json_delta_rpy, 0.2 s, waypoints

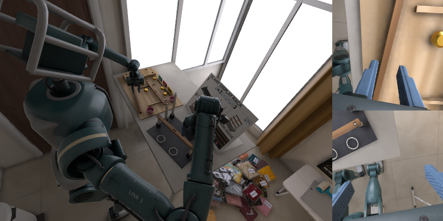R 379 -300 328, -1 -2 -100, 1 -100 2, 110. L 392 341 78, 0 0 -100, 98 -18 0, 30. Base. Camera 100 -507 869, 37 56 -74, 87 -48 8

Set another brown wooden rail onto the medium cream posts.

{"right": {"position": {"x": 0.1, "y": 0.3, "z": 0.0}, "rotation": {"roll": 0.3, "pitch": -0.5, "yaw": 0.0}}, "left": {"position": {"x": -4.2, "y": -7.7, "z": -0.1}, "rotation": {"roll": -0.1, "pitch": 0.1, "yaw": 0.4}}, "base": {"forward": 0.1, "left": 0.0, "turn_left": 0.0}}
